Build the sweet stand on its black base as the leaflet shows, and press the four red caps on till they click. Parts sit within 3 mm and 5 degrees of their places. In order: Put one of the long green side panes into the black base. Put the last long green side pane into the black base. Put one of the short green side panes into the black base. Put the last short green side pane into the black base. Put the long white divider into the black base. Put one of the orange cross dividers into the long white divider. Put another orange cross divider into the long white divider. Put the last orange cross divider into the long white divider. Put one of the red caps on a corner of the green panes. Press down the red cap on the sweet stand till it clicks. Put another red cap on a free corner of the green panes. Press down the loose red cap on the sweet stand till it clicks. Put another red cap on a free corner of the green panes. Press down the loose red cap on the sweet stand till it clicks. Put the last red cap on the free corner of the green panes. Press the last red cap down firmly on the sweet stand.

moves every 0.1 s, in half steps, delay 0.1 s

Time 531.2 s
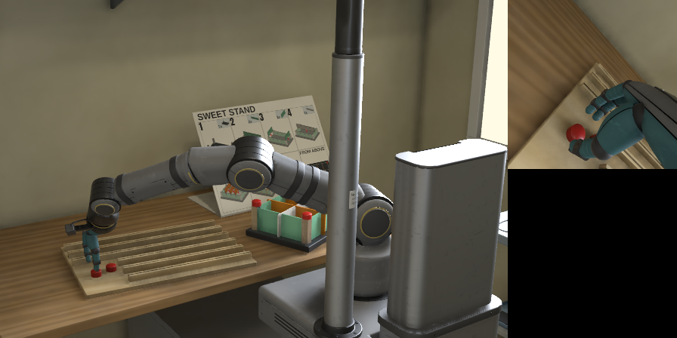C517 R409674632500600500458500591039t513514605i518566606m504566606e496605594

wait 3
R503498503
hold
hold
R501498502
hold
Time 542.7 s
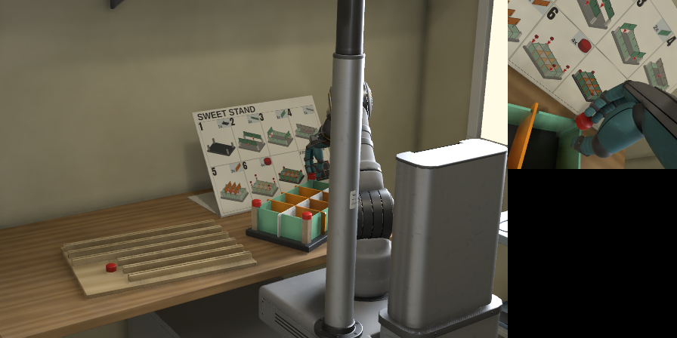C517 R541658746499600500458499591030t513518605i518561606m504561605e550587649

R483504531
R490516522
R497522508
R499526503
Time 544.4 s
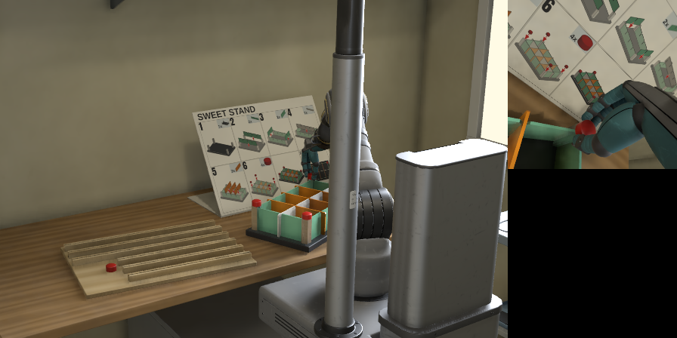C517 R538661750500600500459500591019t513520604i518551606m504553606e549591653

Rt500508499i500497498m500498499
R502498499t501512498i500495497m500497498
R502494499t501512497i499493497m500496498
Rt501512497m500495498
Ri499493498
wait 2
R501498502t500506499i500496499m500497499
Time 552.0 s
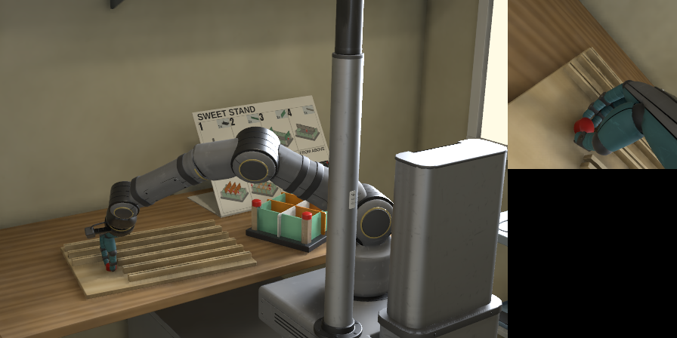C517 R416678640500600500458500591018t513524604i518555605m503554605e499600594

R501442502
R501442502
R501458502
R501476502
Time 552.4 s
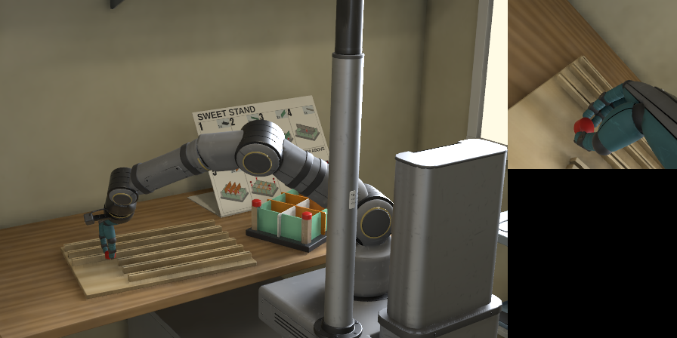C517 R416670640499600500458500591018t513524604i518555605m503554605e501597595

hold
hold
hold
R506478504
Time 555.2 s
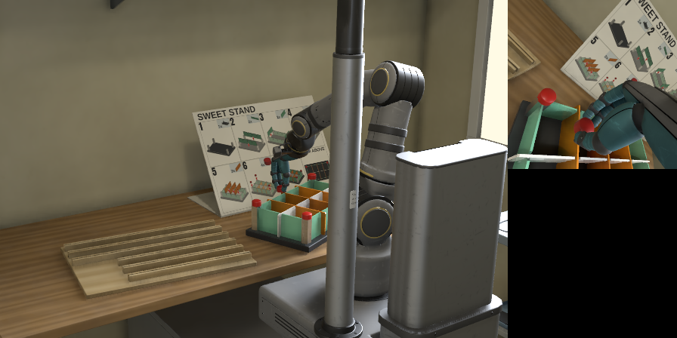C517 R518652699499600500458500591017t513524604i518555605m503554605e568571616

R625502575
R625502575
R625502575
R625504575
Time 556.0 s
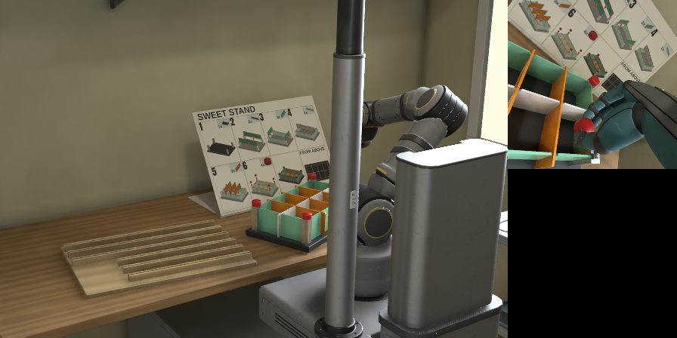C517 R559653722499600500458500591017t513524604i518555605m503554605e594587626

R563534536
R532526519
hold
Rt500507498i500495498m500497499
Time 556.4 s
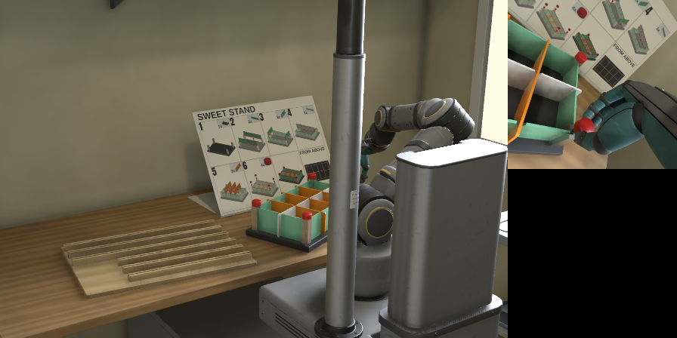C517 R570657728500600500458500591017t513524604i518555605m503554605e599595631

R498502501500502500500
hold
R498500501i500496499
hold
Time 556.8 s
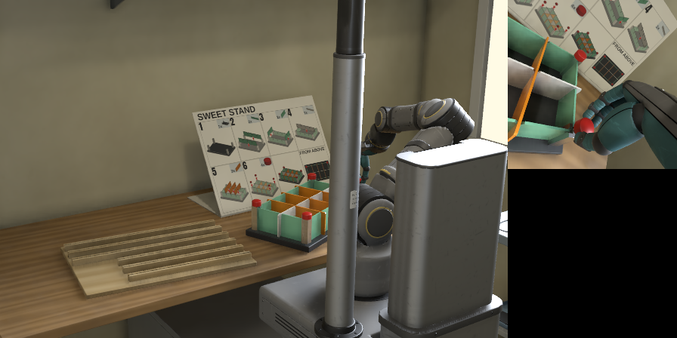C517 R570658728499600500459500591018t513524604i518555605m503554605e599595631

hold
hold
R497500499
hold
hold
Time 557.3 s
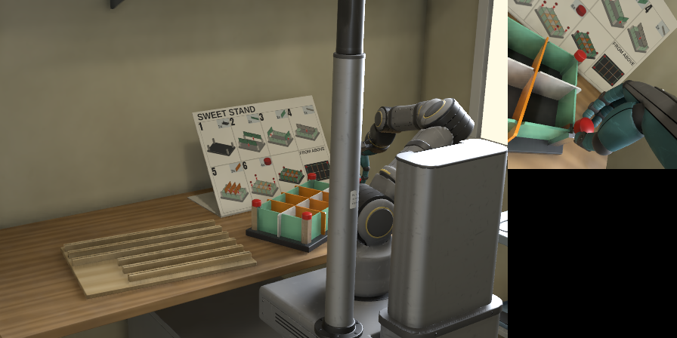C517 R570658728500600500459500591018t513524604i518555605m503554605e599595631

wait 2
R498504501
R498508501499500498500
R498512501
R499512503
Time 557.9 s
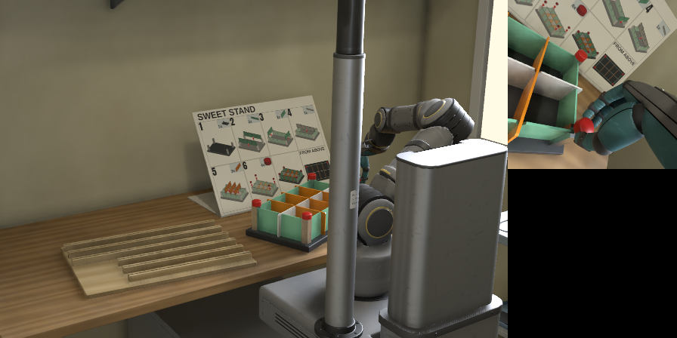C517 R570658728500600500459500591018t513524604i518555605m503554605e599595631

R499512503
R498510501
R498508501
hold
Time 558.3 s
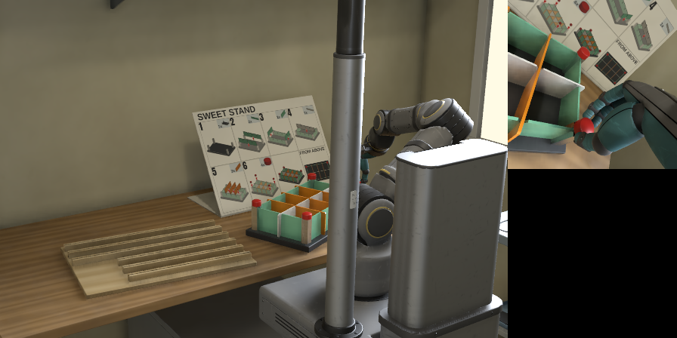C517 R570660728500600500459501591018t513524604i518555605m503554605e599595632

hold
Rt500507498m500498499
R501504502t500502500i500499500m500499500
Rt500499500i500501500m500501500
Rt500499500i500502500m500502500
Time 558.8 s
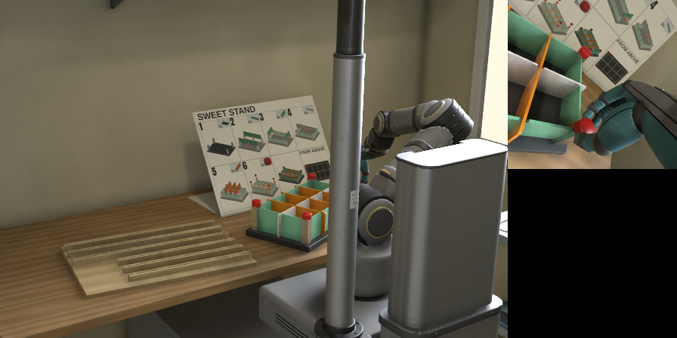C517 R569661728500600500459500591018t512523604i518554605m503554605e599595632

Rt500498500i500502500m500503500
R498496501t500498500i500503500m500503500
R496492502t500497500i500503500m500504500
R494484500m500504500
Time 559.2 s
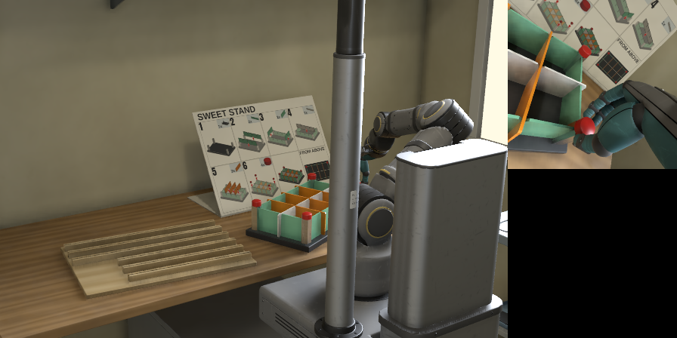C517 R570661728500600500459500591023t512521604i518557605m503556605e599595632

R494476500i500502500
R497470497
R507476482
R516490467
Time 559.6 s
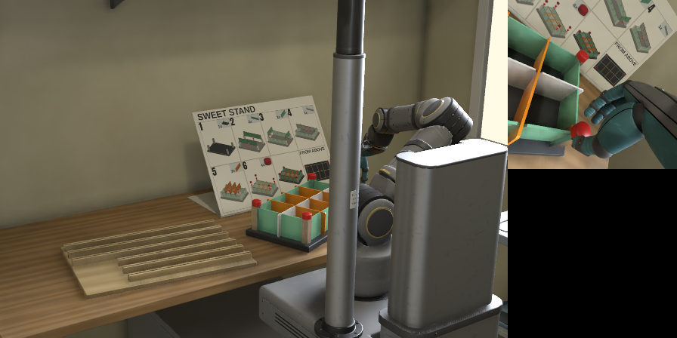C517 R569658728500600500459500591028t512519604i518560605m503560605e598594631

R517502469
R509512481
R501518493500498500500
R500520500
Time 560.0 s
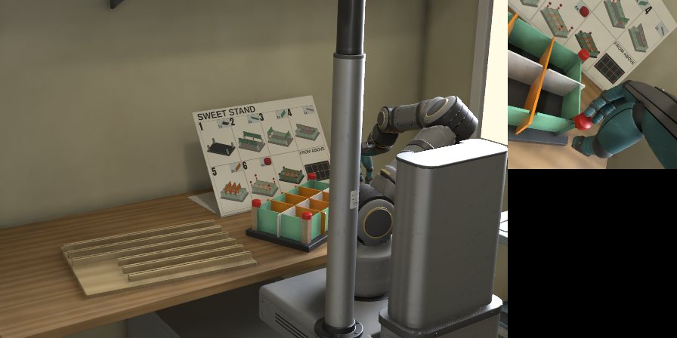C517 R571657724500600500459500591029t512519604i518560605m503560605e599593627

hold
Ri499501501m501501501
R499504498i499502501
R498492501
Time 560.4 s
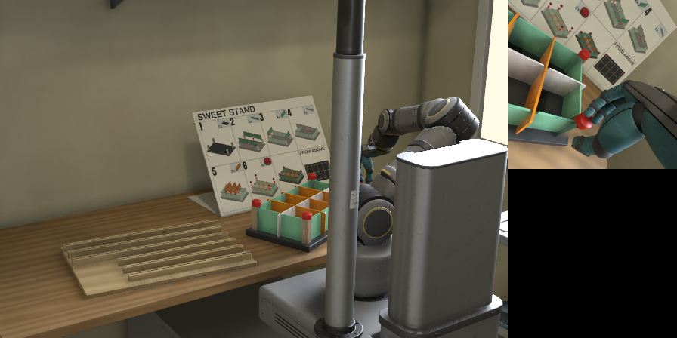C517 R571658724500600502458499591028t512518604i518559605m503560604e600593626

R491490519m501502501
R482494536
R482504534m499500500
R487516521m499499500
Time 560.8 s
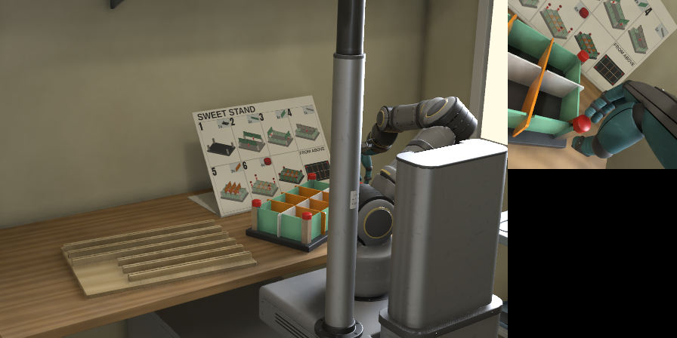C517 R570657726500600500458500591030t512518604i517561605m504561606e599593628

R495524509i500499500
R499526503
R500520500
hold
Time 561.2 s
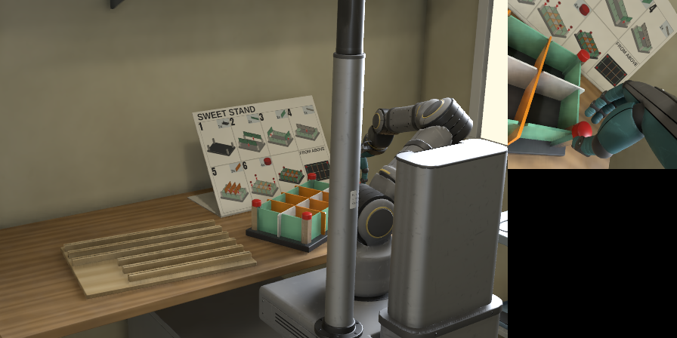C517 R569660728500600500458500591029t512518604i517561605m503561605e598595632

hold
hold
hold
Rt500505500i501495500m500494500
R501500502500502500500
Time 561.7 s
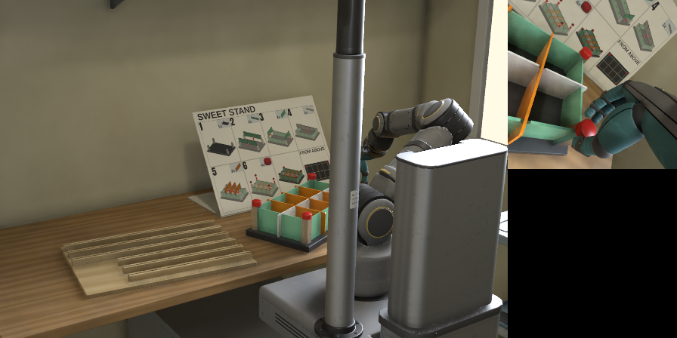C517 R569661728500600500458500591027t512519604i517559605m503559606e599595632

Ri500494500m500494500
Rt500499500i500494500m500494500
Ri500494500m500494500
R498500501i500494500m500499500
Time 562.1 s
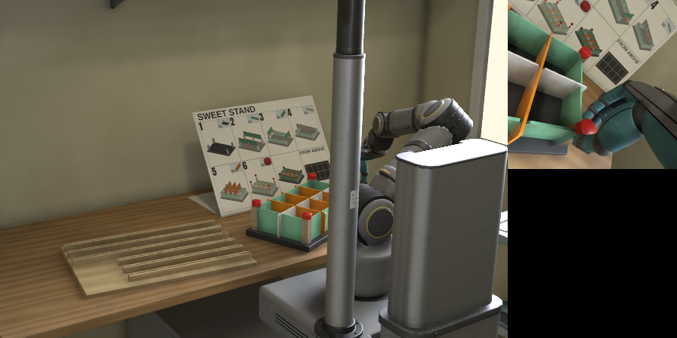C517 R569661728500600500459500591020t512521605i518553606m503553606e599595632

Rt500504499i500498499m500498499
Rt501509498i499497498m500497498
R500498500t501510498i499496498
R500496500
Rt500508499m501496499
Ri500495498
Rt500509498i500494498m501495498
Rt501510497i500493498m500495498
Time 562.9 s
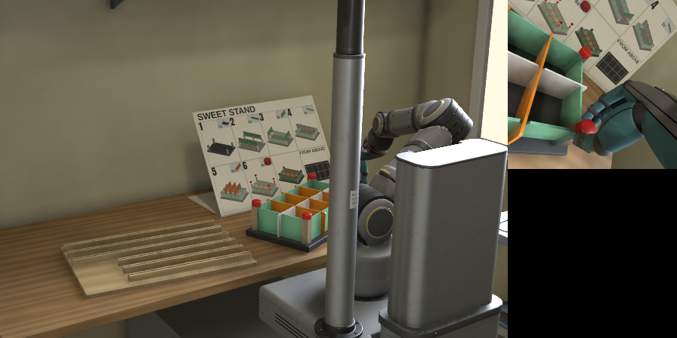C517 R569661728500600500459500591017t513522604i518551605m503552606e598595632

R498496501t501511497
hold
Rt500505499i500497499m500497499
R498500501t500500501i500501500m501500500
Rt500499500m500501500
R500500500t500499500i500502500m500502500
R500498500t500498500i500502500m500503500
R500494500t500498500i500503500m500503500
R500484500t500493500i500510500m500510500
R500466500t500488500i500515500m500513500
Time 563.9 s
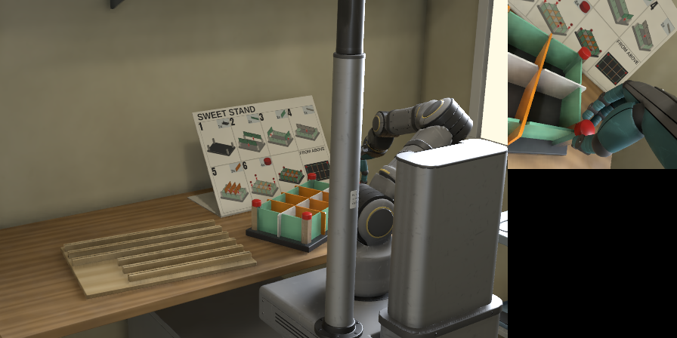C517 R569661728500600500459500591024t513519605i518555605m504556606e598595632

R498442496t500484500i500518500m500517500
R499418492i500514499m500514499
R496408476t500493499
R494406455i500504500
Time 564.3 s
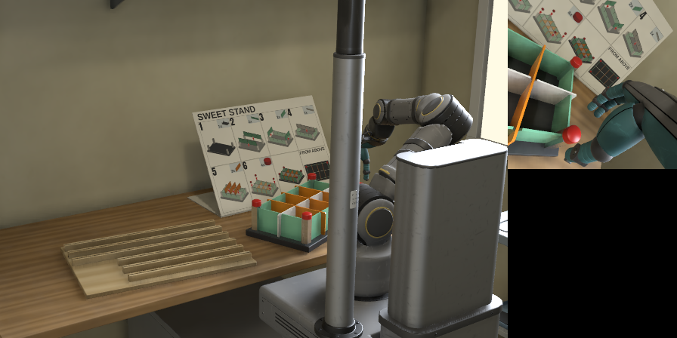C517 R569651728500600500459500591058t512503605i518574605m503574606e598593630

R491418428e498464423
R488440399
R487462377
R486478363
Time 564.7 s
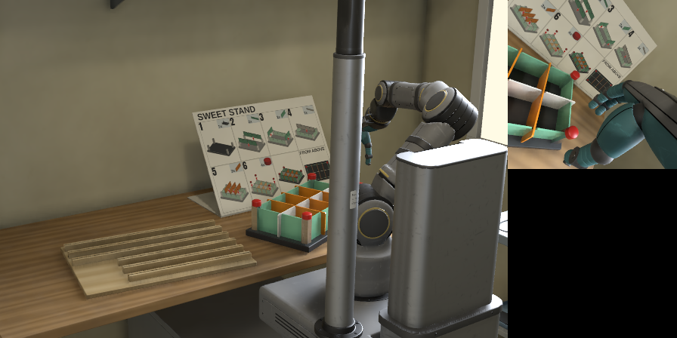C517 R567638716500600501459499591062t512502604i518577605m503577605e597587619

R486482374
R489478401
R493478436
hold
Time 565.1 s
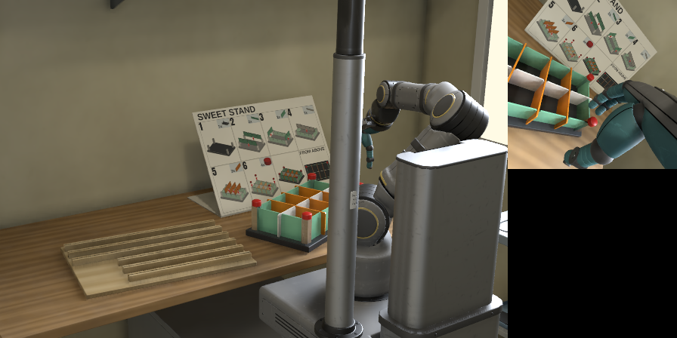C517 R565634696501600501459499591062t512502604i518577605m503577605e596584599

R497492488
hold
hold
hold
R503516516t500507500i499495500m500494500
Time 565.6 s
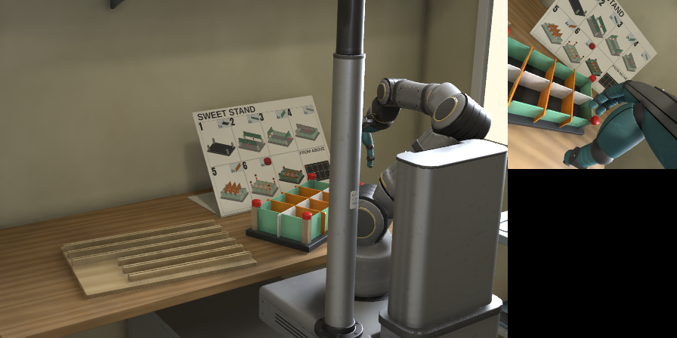C517 R565633694500600500459500591062t512502604i518577605m503577605e596584595

R506534534t500513500i499489500m500489500
R510556554t500513500i500489500m500488500e506500556
R512570571t500511500i500489500m500489500
R514578579i500496500m500498500
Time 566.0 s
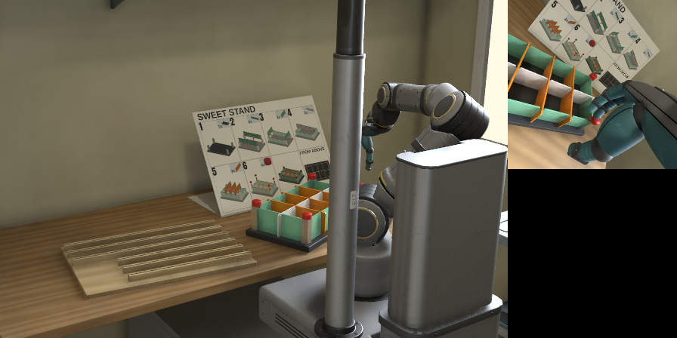C517 R566637698500600500459500591042t512512604i517567605m503567605e596584599

R518576588t500499500i500498500m500499500
R519560603t500499500i500499500m500499500
R521542613502500499500t501509498i500491498m500495499
R517536593t500501500i500498500m500498500
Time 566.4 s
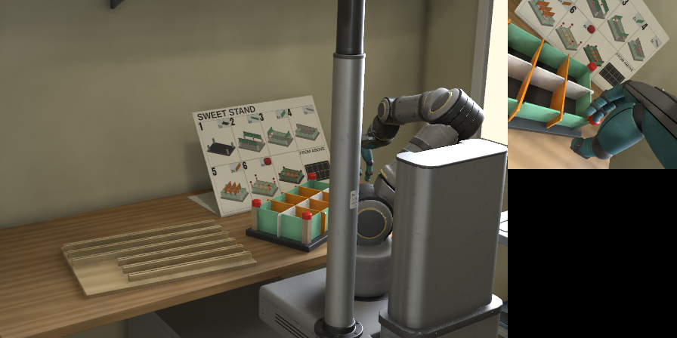C517 R569649711500600499459501591034t512516604i518563606m503563605e598586614

R510538561t500506499i500496499m500498499
R506530530t500497501i500503501m500500501
hold
hold
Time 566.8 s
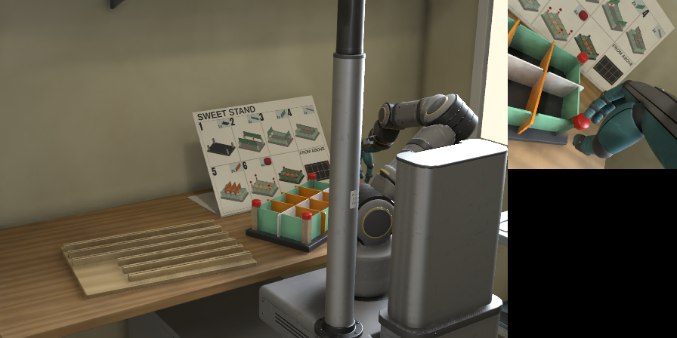C517 R571655723500600500459500591027t513520604i518559605m504560605e599592626

hold
R498500501
hold
R498502501
R498510501
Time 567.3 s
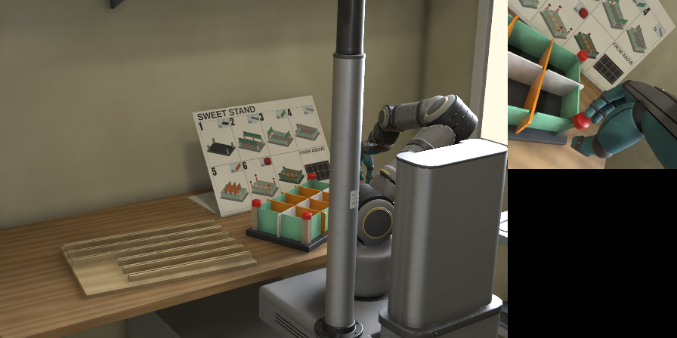C517 R571656724500600500459500591029t513518604i518560606m504561606e599592626

R498516501
R498518501
R498518501
R499522498m500501500
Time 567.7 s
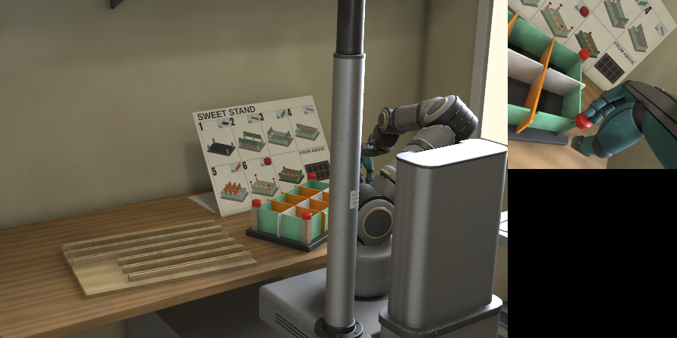C517 R571657724500600501459499591029t513518604i518560605m504560605e599592626

R499524498
hold
hold
Ri501502501m500502501
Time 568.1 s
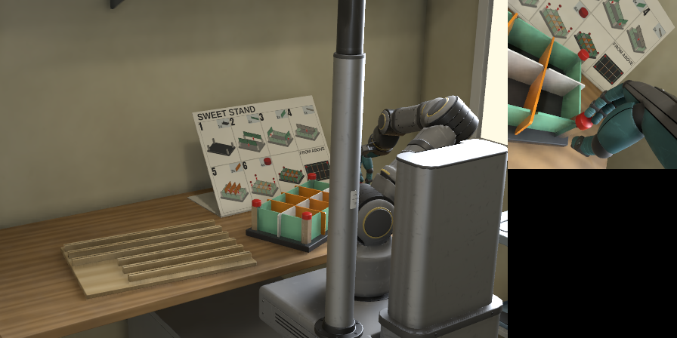C517 R571658724499600502459498591029t513518605i517560605m503559605e599592626

Rm500503501
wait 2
R499526498
R499528498i501503501m500504502
hold
R499524498
R499508498m500505502
R498492501i501504501
R490490517m500505502
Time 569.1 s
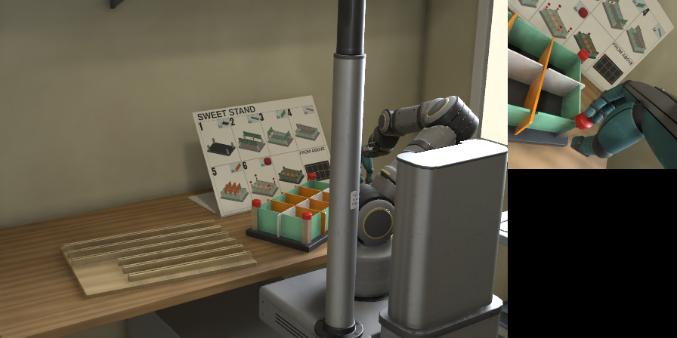C517 R571658724499600502459498591029t513518605i518560605m504560605e599592626

R480492535i501503501
R481502532i500499500m500501500
R489514520i499498500m500497499
R495524509
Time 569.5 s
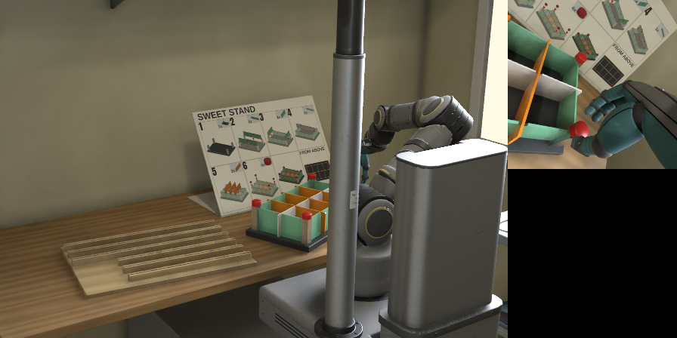C517 R569657728500600500459500591032t513518605i519563606m503564606e598593630

R499526503
R498520501i500499500
R500512500
hold
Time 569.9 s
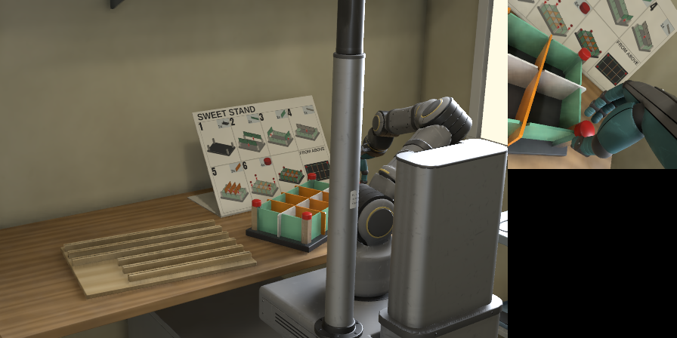C517 R569661728500600500459500591030t513518605i518561606m504561605e598594632

hold
hold
Rt500503500i500496500m500497500
Rt500505500i500493500m500495500
Rm500495500
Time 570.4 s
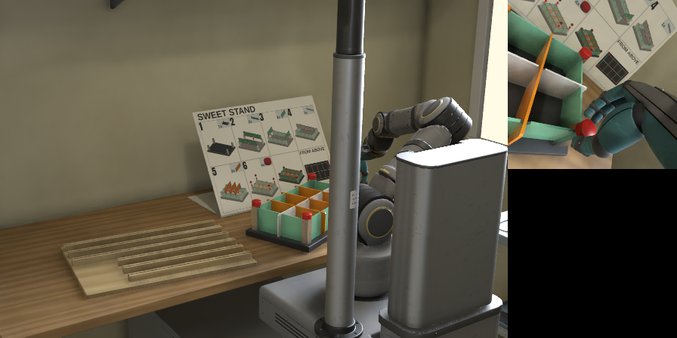C517 R569661728500600500459500591027t513519605i518559606m504560605e598594632

Rt500505500i500493500m500494500
Rt500499500i500493500m500494500
Rt500499500i500493500m500494500
Rt500503499i500497499m500499499
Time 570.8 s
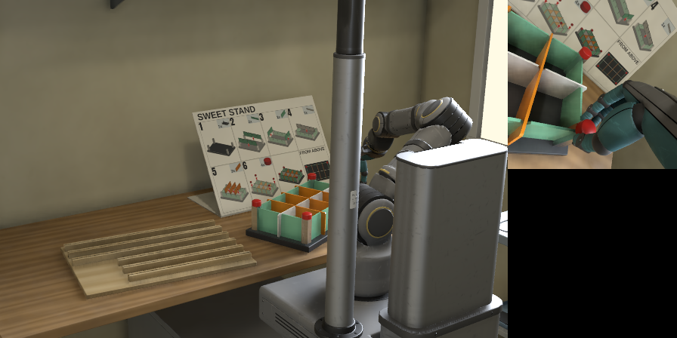C517 R569661728500600500459500591019t513521605i518551606m504553606e598594632

Rt500509498i500496498m500499499
Rt501513497i499494497m500498498
Rt501513497i499493497
Ri499492497m500496498
Rt500510498i500494498m500497499
Rt500508498i500495498
R501494502
R501492502
hold
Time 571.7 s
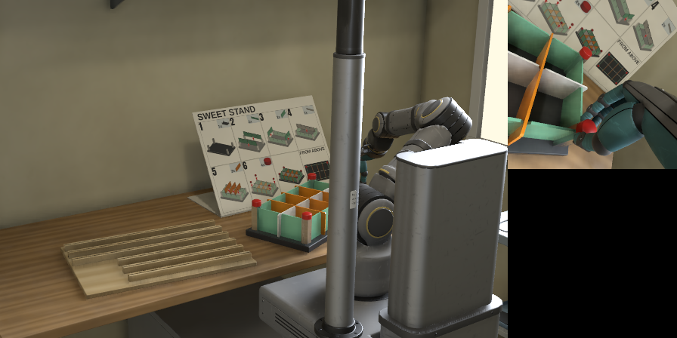C517 R569661728500600500459500591016t513523604i518550605m503553605e598594632

Rt500510498i499494498
Rt500511497i499493498
R498494501t500512497i499492498m500496499
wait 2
R501498502t500506499i500496499m500498499
R501500502t500501500i500501500m500500499
Rt500499500m500501500
Rt500499500i500502500m500502500
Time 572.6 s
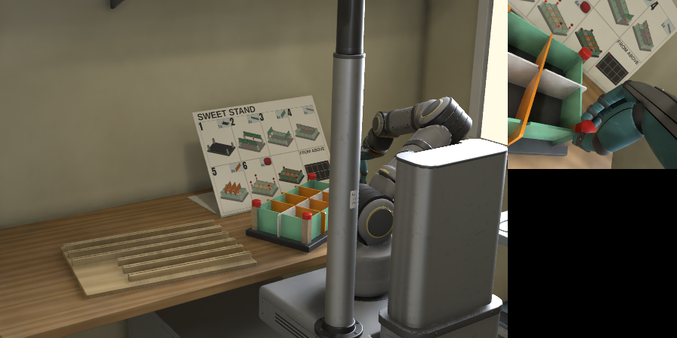C517 R569661728500600500459500591018t514521605i518551606m503553605e598594632

R498496501t500498499i500502499m500503500
R498492501t500498500i500503500m500504500
R498474501t500492500i500511500m500509500
R499454498t499488500i500516500m500513500
R500430494t499484500i500518500m500515500
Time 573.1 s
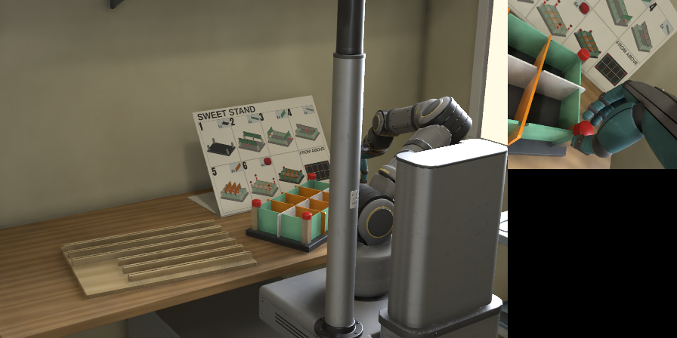C517 R569660729500600500459500591027t513518605i518556606m503559605e598594632

R497412484i500514500m501513500
R494406466
R493408442
R491428411
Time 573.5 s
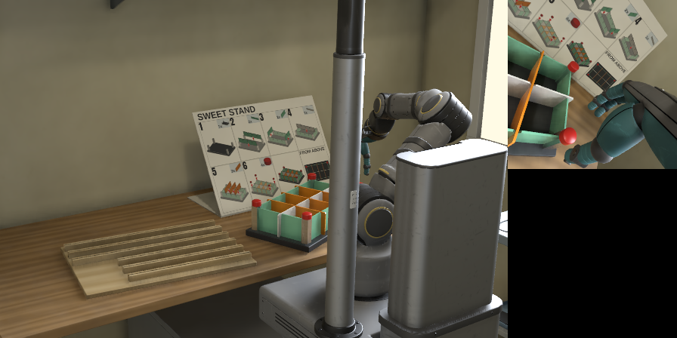C517 R569647726500600500459500591059t512503605i518575606m504575606e596590627

R487450386e500466387
R486472369
R485482365
R488480388t500501500
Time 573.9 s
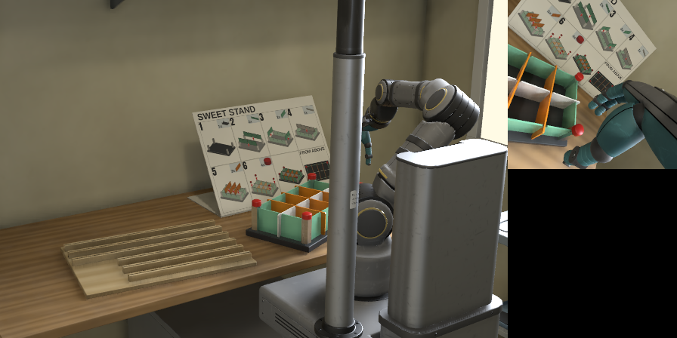C517 R567637710500600501459499591062t512502605i518576606m504576606e596584611

R491476417
R493480453
R497488477
hold
